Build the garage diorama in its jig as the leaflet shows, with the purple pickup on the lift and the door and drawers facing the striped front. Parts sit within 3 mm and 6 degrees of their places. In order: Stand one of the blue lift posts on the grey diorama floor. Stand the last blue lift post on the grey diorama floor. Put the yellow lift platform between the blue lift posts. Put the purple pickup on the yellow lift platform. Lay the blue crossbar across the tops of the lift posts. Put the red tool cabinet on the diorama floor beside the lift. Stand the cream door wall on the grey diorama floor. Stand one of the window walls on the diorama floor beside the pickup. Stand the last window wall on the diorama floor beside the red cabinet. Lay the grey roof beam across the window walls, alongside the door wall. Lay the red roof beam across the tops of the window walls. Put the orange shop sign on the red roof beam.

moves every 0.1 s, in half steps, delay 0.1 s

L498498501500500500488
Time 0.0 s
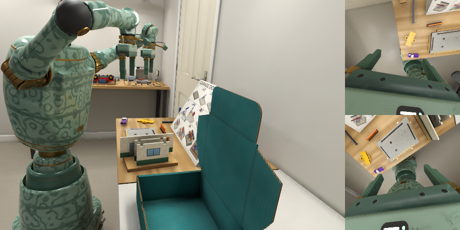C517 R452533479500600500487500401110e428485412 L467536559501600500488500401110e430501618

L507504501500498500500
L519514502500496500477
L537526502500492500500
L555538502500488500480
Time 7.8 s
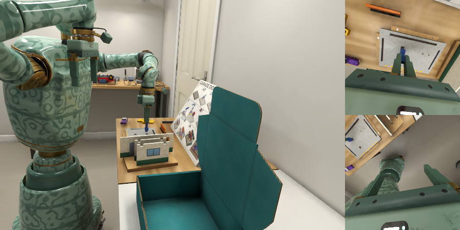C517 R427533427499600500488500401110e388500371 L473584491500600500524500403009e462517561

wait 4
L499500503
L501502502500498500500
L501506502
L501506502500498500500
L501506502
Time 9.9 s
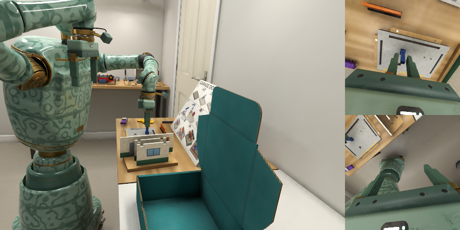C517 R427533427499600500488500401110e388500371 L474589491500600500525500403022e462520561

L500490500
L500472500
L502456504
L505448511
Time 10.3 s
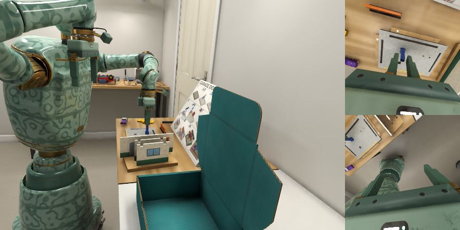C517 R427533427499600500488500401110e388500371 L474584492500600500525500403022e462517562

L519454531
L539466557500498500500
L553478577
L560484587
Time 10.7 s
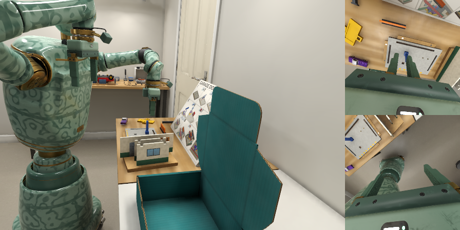C517 R427533427499600500488500401110e388500370 L481576503500600499526499403022e461513572

L562490590502500499510
L561492588
L561492588502498499500e489516550
L561492588
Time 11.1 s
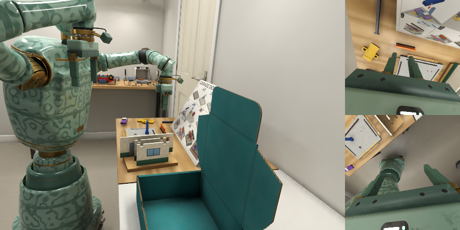C517 R427533427499600500488500401110e388500370 L495574522500600500526500404032e458515584

L563494589
L563492587
L561492588
L562492590
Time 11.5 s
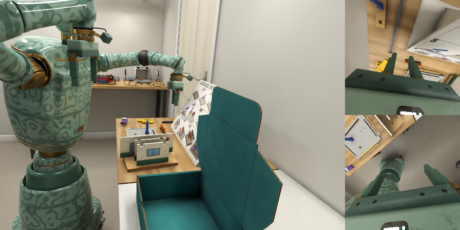C517 R427533427499600500488500401110e388500370 L509573542500600500527500404032e456518591

L563494589
L563494587502498499500
L555500576
L544510559
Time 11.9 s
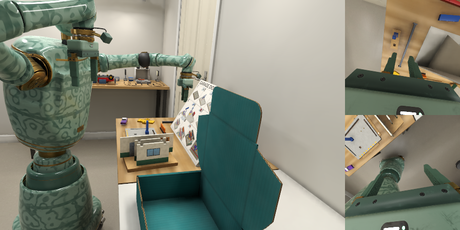C517 R427533427499600500488500401110e388500371 L522572561499600500527500404032e456521591

L528514540501500497500
L514516520
L505512506
L502506499
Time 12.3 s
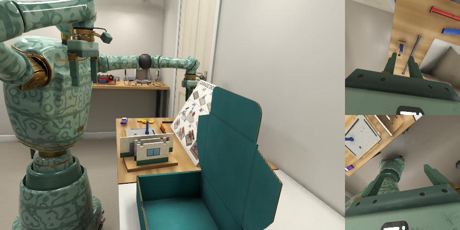C517 R427533427499600500488500401110e388500371 L526576567500600500527500404032e457523590

hold
hold
hold
hold
L495512503
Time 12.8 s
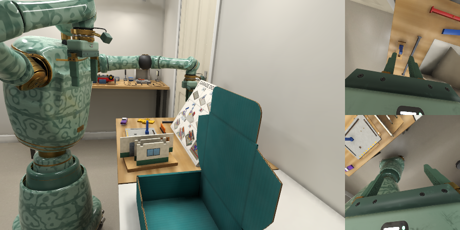C517 R427533427499600500488500401110e388500371 L526576566500600501527501404032e457523590

L492528506498498501500
L492542506
L496548502
L498542501
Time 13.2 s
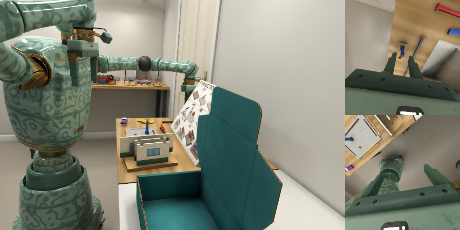C517 R427533427499600500488500401110e388500371 L525585567500600500528500404032e457527592

L500530500
L498520501499500498500
L498514501
L498508501
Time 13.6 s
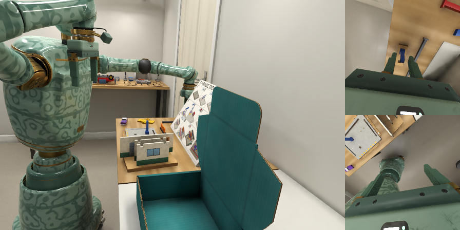C517 R427533427499600500488500401110e388500371 L524590568500600500528500404032e456530592

hold
hold
L500498500500500500475
hold
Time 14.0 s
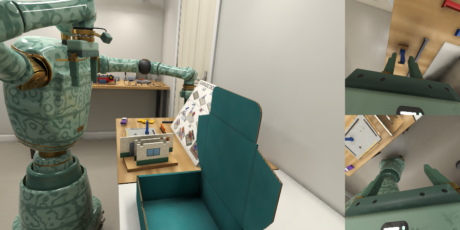C517 R427533427499600500488500401110e388500371 L525590568500600500528500404014e457530592

hold
hold
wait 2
L497480499
L496462497
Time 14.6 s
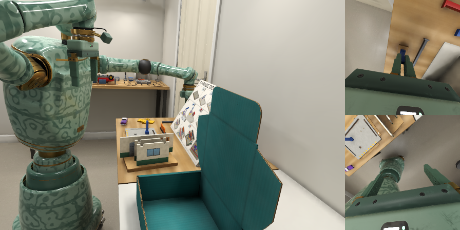C517 R428533427499600500488500401110e388500371 L525589567500600500528500404009e457530592

L488456488
L476460474
L458470449500502500500
L441480429
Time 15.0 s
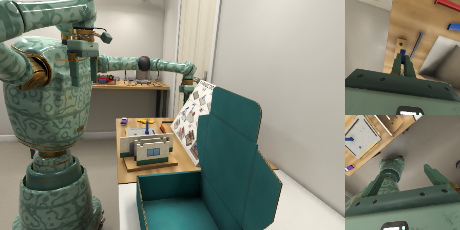C517 R427533427499600500488500401110e388500371 L520581561501600500528500404009e455525595

L431488418e495476507
L428494417499500503500
L428496415499502503500
L429498414
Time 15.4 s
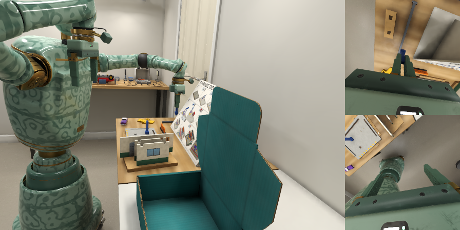C517 R427533427499600500488500401110e388500371 L507579546501600500527500404009e454522596

L429496414
L429496414
L429496414499502503500
L430498416
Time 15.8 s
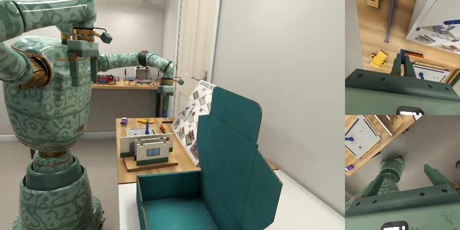C517 R427533427499600500488500401110e388500371 L490578524501600500526500403009e457517588

L429498414
L430496416500500500500
L430496416500502500500
L431498418
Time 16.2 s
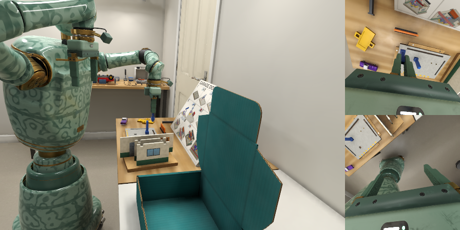C517 R427533427499600500488500401110e388500371 L475578506501600500525500403009e460513575

L434502419
L439508425
L455518444
L473528467500502500500
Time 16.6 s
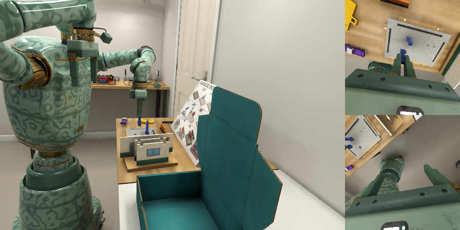C517 R427533427499600500488500401110e388500371 L462580490501600500525500403009e461512561

L487528486
L496522495
L498514501
L500508500498500501500e503516505
